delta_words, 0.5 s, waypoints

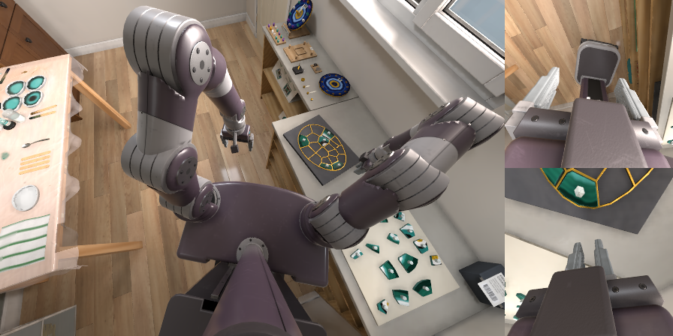R 506 751 283, -1 100 0, 54 1 84, 21. L -59 625 345, 0 100 0, 99 0 -17, 94. Base. Camera 1589, 0 93 36, 100 0 0

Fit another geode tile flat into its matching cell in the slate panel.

R right 152 down 11 near 98 cw 8 L right 0 tipaway 0 B500500500
